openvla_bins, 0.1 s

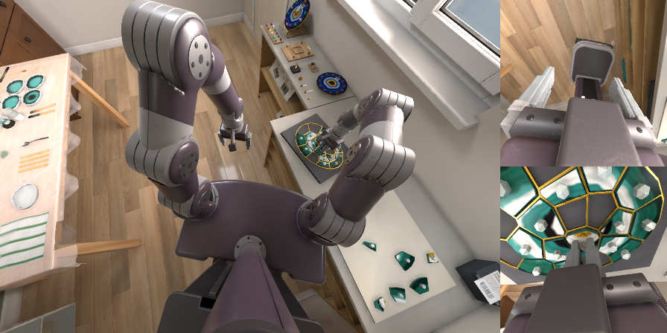R 377 -93 874, -8 41 91, 51 80 -32, 12. L -59 -96 705, 0 36 93, 99 16 -6, 94. Base. Camera 1587, 0 -36 -93

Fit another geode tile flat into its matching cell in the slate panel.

127 129 129 128 128 128 0 128 128 128 128 128 128 255 128 128 128
